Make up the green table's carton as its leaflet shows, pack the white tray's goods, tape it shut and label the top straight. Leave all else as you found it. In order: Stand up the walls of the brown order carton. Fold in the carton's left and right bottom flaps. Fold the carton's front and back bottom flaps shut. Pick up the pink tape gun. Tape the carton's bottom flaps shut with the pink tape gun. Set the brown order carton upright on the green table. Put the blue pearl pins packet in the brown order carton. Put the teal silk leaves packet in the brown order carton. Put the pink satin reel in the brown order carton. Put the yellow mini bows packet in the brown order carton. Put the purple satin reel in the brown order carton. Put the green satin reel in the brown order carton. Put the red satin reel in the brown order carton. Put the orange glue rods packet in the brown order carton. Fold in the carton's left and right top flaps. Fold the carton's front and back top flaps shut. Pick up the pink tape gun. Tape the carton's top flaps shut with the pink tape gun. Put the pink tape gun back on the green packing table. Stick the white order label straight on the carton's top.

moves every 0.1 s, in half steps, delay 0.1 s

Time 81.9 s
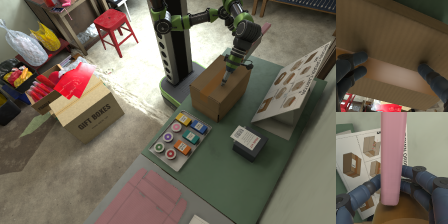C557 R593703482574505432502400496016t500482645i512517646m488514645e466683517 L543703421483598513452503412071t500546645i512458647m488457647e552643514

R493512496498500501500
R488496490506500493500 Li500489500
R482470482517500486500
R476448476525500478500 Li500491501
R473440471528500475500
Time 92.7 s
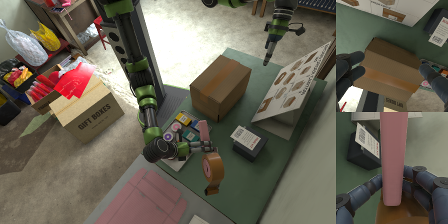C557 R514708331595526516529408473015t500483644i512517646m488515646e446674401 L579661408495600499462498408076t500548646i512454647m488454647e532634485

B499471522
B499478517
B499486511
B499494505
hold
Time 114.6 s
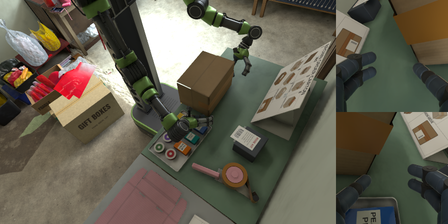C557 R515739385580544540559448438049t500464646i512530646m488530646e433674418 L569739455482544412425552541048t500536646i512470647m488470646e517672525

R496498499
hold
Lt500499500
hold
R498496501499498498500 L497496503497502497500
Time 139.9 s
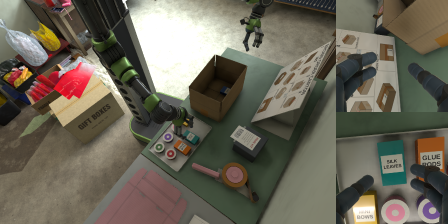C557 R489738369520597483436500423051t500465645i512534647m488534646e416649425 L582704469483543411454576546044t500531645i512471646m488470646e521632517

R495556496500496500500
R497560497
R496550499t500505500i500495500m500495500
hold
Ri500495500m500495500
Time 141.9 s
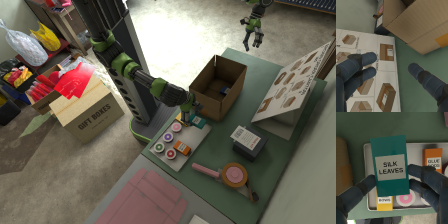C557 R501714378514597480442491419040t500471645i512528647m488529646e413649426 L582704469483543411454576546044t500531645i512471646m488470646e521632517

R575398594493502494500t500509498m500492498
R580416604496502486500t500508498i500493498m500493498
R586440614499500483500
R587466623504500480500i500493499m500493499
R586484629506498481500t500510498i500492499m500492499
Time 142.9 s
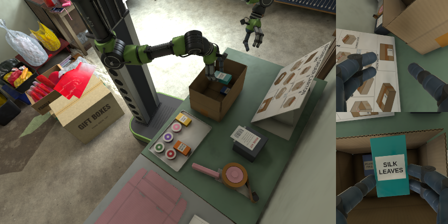C557 R533695421528593478440499420041t500471645i512529647m488529646e420649423 L582704469483543411454576546044t500531645i512471646m488470646e521632517

R498500501
hold
R496504499
R499536498501500502500
R499574496503500505500
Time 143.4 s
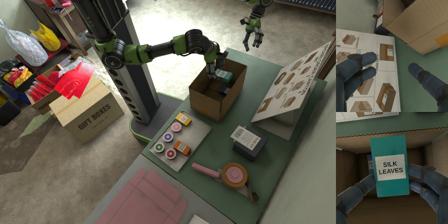C557 R533696422529593479440500420041t500471645i512529647m488529646e420649423 L582704469483543411454576546044t500531645i512471646m488470646e521632517

R500604494505500506500
R500616492505500506500
R500620492507500506500
R500622494505500506500
R498624493505500506500
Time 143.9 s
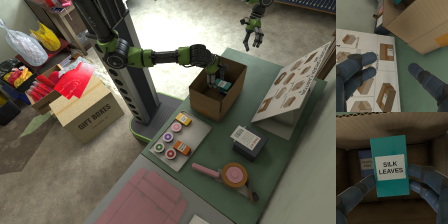C557 R534718420524595482440500420041t500471645i512529647m488529646e426649422 L582704469483543411454576546044t500531645i512471646m488470646e521632517

R499622496503500505500
R497614495503500503500
R497604495503500503500
R497584497
R499562498t500507499i500494499m500494499
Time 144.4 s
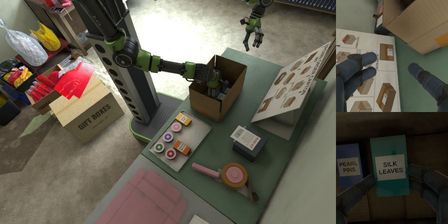C557 R534742419521596484440500420041t500471645i512529647m488529646e437647421 L582704469483543411454576546044t500531645i512471646m488470646e521632517

R498538499t500503500i500498500m500498500
Rt500499500i500501500m500501500
R498504499500500500500t500498500i500502500m500502500
Rt500497500i500503500m500503500
Rt500497500i500504500m500504500
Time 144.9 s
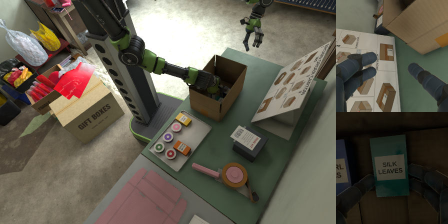C557 R534749419521597484440500420045t500468645i512530647m488531647e441646421 L582704469483543411454576546044t500531645i512471646m488470646e521632517

Rt500496500i500505500m500505500
hold
Rm500502500
hold
Rt500499500
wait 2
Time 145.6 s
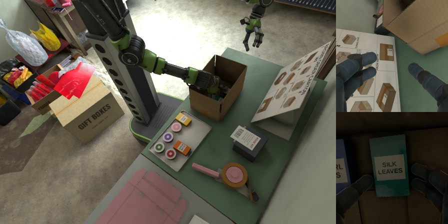C557 R534749419521597485440500420054t500464645i512535647m488535646e441646421 L582704469483543411454576546044t500531645i512471646m488470646e521632517

R498460501
R498420501499500498500
R495380503497500495500
R493360504495500494500
R492350506495500494500
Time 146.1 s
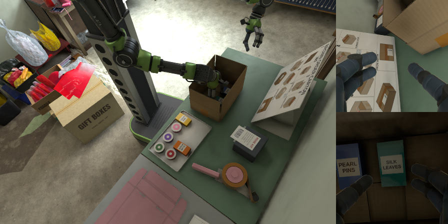C557 R534733420523596484441500420055t500464645i512535647m488535646e430648422 L582704469483543411454576546044t500531645i512471646m488470646e521632517

R494346507494500492500
R494346507492500491500
R487352502492498491500t500496500i500504500m500504500
R460380474491488495500
R427416437489478501500t500497500
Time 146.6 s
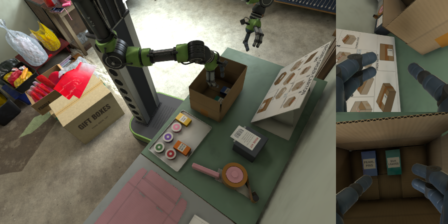C557 R532703420528594479442499418060t500461645i512538647m488537646e419649423 L582704469483543411454576546044t500531645i512471646m488470646e521632517

R397454408486466506500
R382476395487460509500
R375496393491458510500
R372512396494458513500
R374538403496460515500
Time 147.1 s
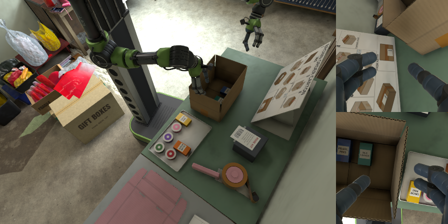C557 R509698400529594480466491407062t500460645i512539647m488539646e407648427 L582704469483543411454576546044t500531645i512471646m488470646e521632517

R379562413498460520500
R389590429502460523500
R399608440504462524500
R408624453504460522500
R413634462504458522500
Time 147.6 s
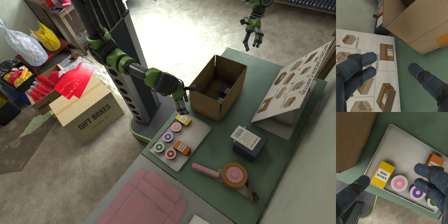C557 R487715386520597488494489401062t500460645i512539647m488539646e409648430 L582704469483543411454576546044t500531645i512471646m488470646e521632517

R419636470503456518500
R428626475502458515500
R450588486501468511500
R473546492
hold
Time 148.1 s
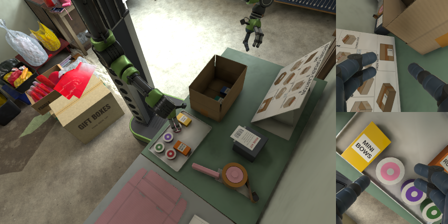C557 R474738382513599494521491403062t500460645i512539647m488539646e415649426 L582704469483543411454576546044t500531645i512471646m488470646e521632517

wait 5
R500500500
hold
hold
hold
R498524499508500509500
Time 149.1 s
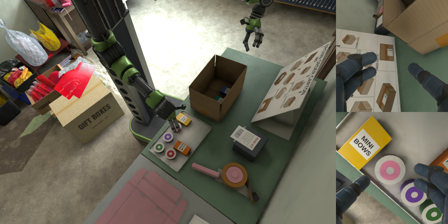C557 R474738382513599494522491403062t500460645i512539647m488539646e415649425 L582704469483543411454576546044t500531645i512471646m488470646e521632517

R501546498513500518500
R501560498513500518500
R501558498t500504500i500496500m500496500
R498542499t500505500i500495500m500495500
Rt500505500i500495500m500495500
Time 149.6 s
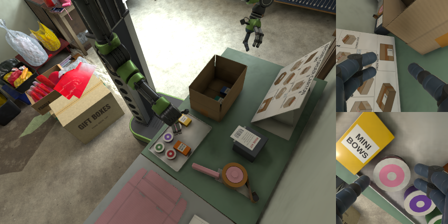C557 R474748381504600501522500402059t500462645i512537647m488537646e423649417 L583704469483543411454576546044t500531645i512471646m488470646e521632517

Rt500505500i500495500m500495500
Rt500509499i500493499m500494499
Rt500520495i500485497m500485497
Rt500529490i500477494m500478494
Rt500523492i500480495m500481495
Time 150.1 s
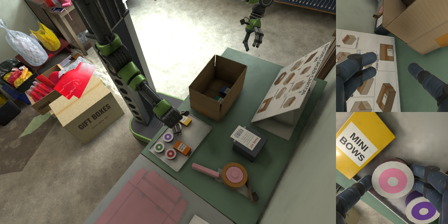C557 R474750381504600501522500402048t500468645i512534647m488533646e424649416 L582704469483543411454576546044t500531645i512471646m488470646e521632517

R498494501t500520494m500482496
R498468501t500517496i500484497m500484497
R501436502500502500500t500515497i500485497m500485497
R520400510493506502500t500514497m500486497
R540374520485512502500t500513497i500486497m500487497
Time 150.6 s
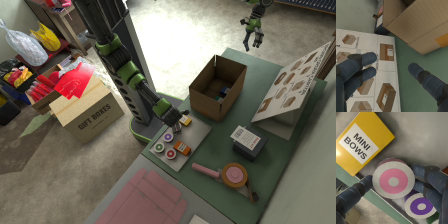C557 R474743382504600500521500402048t500468645i512533647m488533646e421649420 L582704469483543411454576546044t500531645i512471646m488470646e521632517

R557362533479520502500i500487498m500488498
R566360544477526500500t500513498
R574364555478530498500
R577368564481532493500
R578376575486536490500
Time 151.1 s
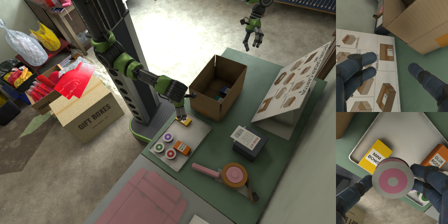C557 R487716388501599485506485401049t500467645i512533647m488532646e414649425 L582704469483543411454576546044t500531645i512471646m488470646e521632517

R582384584491538487500t500513497i500489498m500490498
R588400592496540484500t500512497i500490498
R596418600503542482500t500512498m500491499
R602444608509544482500t500511498
R607468614516544482500t500512498
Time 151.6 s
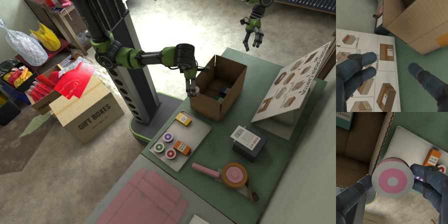C557 R506695406505598479477480405049t500467645i512533647m488533646e417649423 L582704469483543411454576546044t500531645i512471646m488470646e521632517

R607490618517542484500
R607506620520540487500
R604516624520540487500
R597520618520538489500
R569514586515528492500
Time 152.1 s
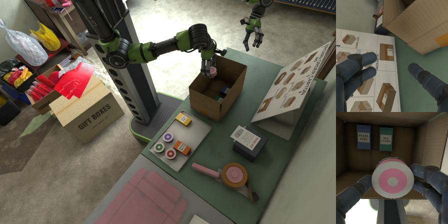C557 R528694430509599488448494415049t500467645i512533647m488532647e429648423 L582704469483543411454576546044t500531645i512471646m488470646e521632517

R538508548t500511498i500491498
hold
hold
hold
R497498497501500498500
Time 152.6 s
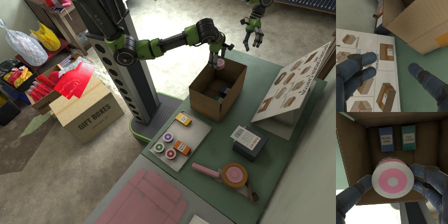C557 R535696439510599492441499420049t500467645i512533647m488532647e433648424 L582704469483543411454576546044t500531645i512471646m488470646e521632517

hold
R498498499
R498520501502500501500
R496558507503500503500
R495594509505500506500
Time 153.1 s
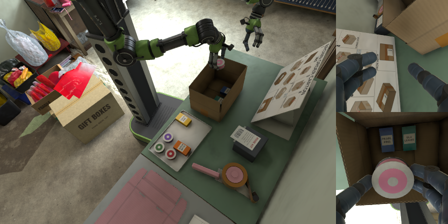C557 R536697439511599492441500420049t500467645i512533647m488532647e433648424 L582704469483543411454576546044t500531645i512471646m488470646e521632517

R494614513505500506500
R496620513505500506500
R496622513505500506500
R494622513505500506500
R495622511505500506500
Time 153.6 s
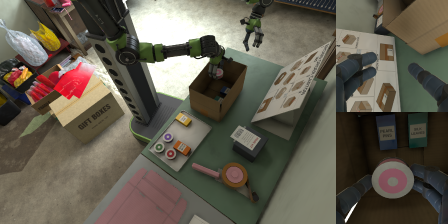C557 R535721441506600495441500420049t500467645i512533647m488532647e438647424 L582704469483543411454576546044t500531645i512471646m488470646e521632517

R495618509
R496610507
R494594505502500501500
R495572503
R496548501502502501500t500506499i500495499m500495499
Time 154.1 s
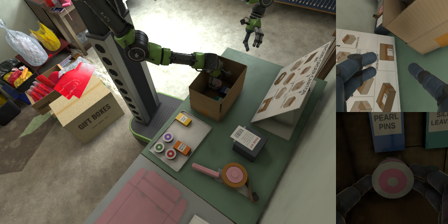C557 R535744443503600498441500419049t500467645i512533647m488532647e450643425 L582704469483543411454576546044t500531645i512471646m488470646e521632517

Rt500499500i500499500m500499500
Rt500498500i500501500m500502500
R496500499500500500500t500498500i500503500m500503500
Rt500497500i500504500m500504500
Rt500495500i500505500m500505500
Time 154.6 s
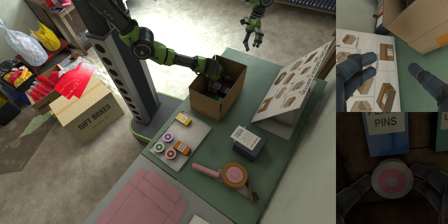C557 R535749444503600498440500420054t500464645i512535647m488535647e452642426 L582704469483543411454576546044t500531645i512471646m488470646e521632517

Rt500496500
Ri500502500
hold
hold
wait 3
R499460498
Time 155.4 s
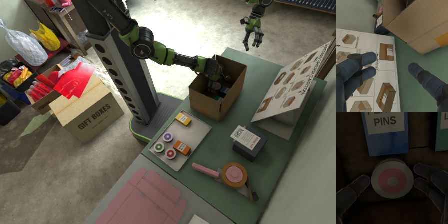C557 R535749444503600498440500420062t500460645i512539647m488539647e452642426 L582704469483543411454576546044t500531645i512471646m488470646e521632517

R499420496499500498500
R498380491497500495500
R497360489495500494500
R496348484493500494500
R497346480494500492500
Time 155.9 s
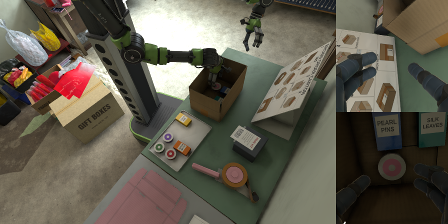C557 R535727442506600496440500420062t500460645i512539647m488539647e438647425 L582704469483543411454576546044t500531645i512471646m488470646e521632517

R500344479492500491500
R495352474494500492500t500501500i500499500m500499500
R469384449496502493500
R439424422502504492500
R412462400504506493500
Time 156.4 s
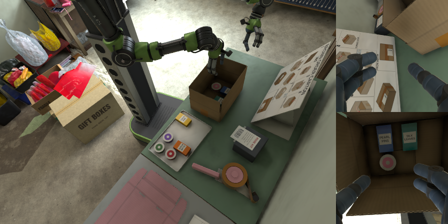C557 R532701434512599493440502420061t500461645i512538647m488538647e427649423 L583705469483543411454576546044t500531645i512471646m488470646e521632517

R401482388507510491500
R396494385505514489500
R395498387504516487500
R392502390502520486500
R391508394499522487500
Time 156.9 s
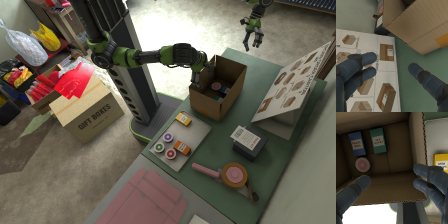C557 R511698411520598496433510426060t500461645i512538647m488538647e406648427 L582704469483543411454576546044t500531645i512471646m488470646e521632517

R391528402497522489500
R393552415496520491500
R404582437495514496500
R418610460493506502500
R432630483490496505500
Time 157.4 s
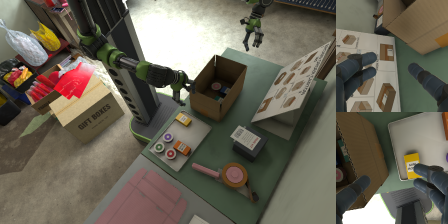C557 R491710396524597492426513434060t500461645i512538647m488538647e395645439 L582704469483543411454576546044t500531645i512471646m488470646e521632517

R442638498487488509500
R450636506483480510500
R458626509481478509500
R471588506486482506500
R482546503
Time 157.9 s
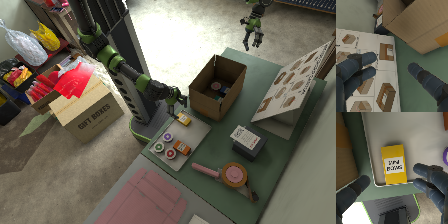C557 R481736396520597484433501425060t500461645i512538647m488538647e396645439 L582704469483543411454576546044t500531645i512471646m488470646e521632517

R491516502
hold
hold
hold
R498526499
R500550500
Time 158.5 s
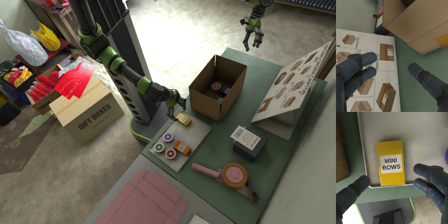C557 R480739396520597483435500424060t500461645i512538647m488538647e397646439 L582704469483543411454576546044t500531645i512471646m488470646e521632517

R500564500
R500558500t500504500i500496500m500496500
R498538501i500498500m500498500
Rt500509499i500493499m500493499
Rt500503500i500497500m500497500
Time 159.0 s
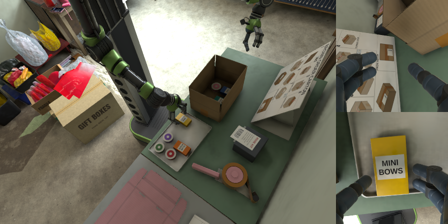C557 R481749396520597483435500424055t500464645i512536647m488536647e401647435 L582704469483543411454576546044t500531645i512471646m488470646e521632517

Rt500505500i500495500m500495500
Rt500503501i500496501m500496501
R498500499t500501500i500499500m500498500
Rt500513497i500490498m500489498
Rt500525492i500481495m500481495
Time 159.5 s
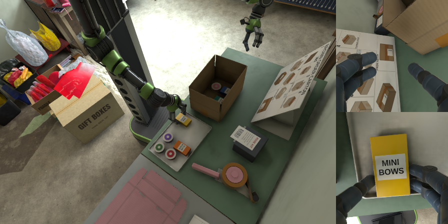C557 R481750396520597483435500424043t500470645i512530646m488530647e401647435 L582704469483543411454576546044t500531645i512471646m488470646e521632517

R498500499t500526490i500479494m500480494
R498494499t500523492i500480495
R498468499t500517495i500484496m500484496
R500436500t500514496i500486497m500486497
R509400496501504496500t500512497i500488497m500488497
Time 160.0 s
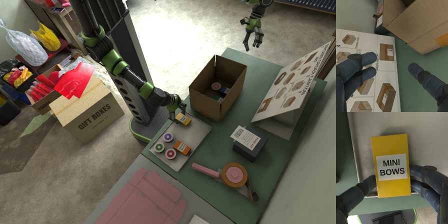C557 R481746396520597483435500424039t500473644i512529646m488529646e399646437 L582704469483543411454576546044t500531645i512471646m488470646e521632517

R523374492502506494500t500511498i500488498m500489498
R535360493500508492500t500510498i500489498
R545354496501508490500i500490498m500490498
R553356505501506490500i500491498m500491498
R560360517500502492500t500509498i500492498m500492498
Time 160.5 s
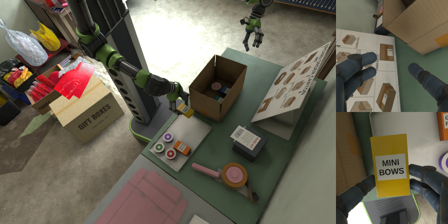C557 R488718395524596483431504428040t500472645i512529646m488529646e393645440 L582704469483543411454576546044t500531645i512471646m488470646e521632517

R574374534500496494500
R586390550499492496500t500508498
R601418569498488499500i500493498
R610444580496486501500i500493499m500493499
R618468590496486501500t500510498i500492499m500492499
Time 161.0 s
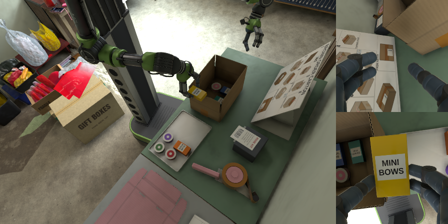C557 R507697405526595482435504424041t500471645i512529646m488529646e398647429 L582704469483543411454576546044t500531645i512471646m488470646e521632517

R620484595496488501500t500511497i500491498m500491498
R619494599496490499500
R619498601494492498500t500510498
R616500602495496496500i500492498m500492498
R610500596495498496500
